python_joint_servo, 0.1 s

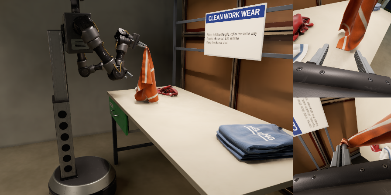R joints 27 4 -18 141 -35 -106 -39, 530 -154 1282, 91 -1 -41, -41 0 -91, 3. L joints 2 11 1 108 -69 -26 25, 469 98 1010, 47 -76 -45, -85 -53 0, 70. Torso joints 944. Base. Camera -133 -1889 1340, 35 90 -24, 93 -37 -1
right.servo_j([0.464, 0.062, -0.319, 2.462, -0.617, -1.846, -0.683])
right.gripper.move(0.003)
left.servo_j([0.034, 0.184, 0.021, 1.884, -1.206, -0.458, 0.442])
left.gripper.move(0.070)
torso.move(0.944)
base.move(0.000, 0.000, 0.000)

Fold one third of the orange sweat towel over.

right.servo_j([0.464, 0.062, -0.320, 2.463, -0.619, -1.845, -0.678])
right.gripper.move(0.000)
